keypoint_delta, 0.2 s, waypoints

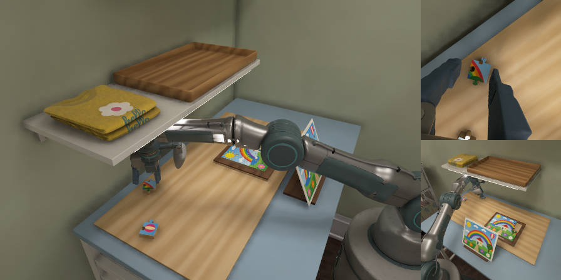R -197 639 756, -3 96 29, 99 0 12, 57. Base. Camera 694, -1 54 84, 100 1 0

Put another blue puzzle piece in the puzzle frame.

R501500501 B500500500
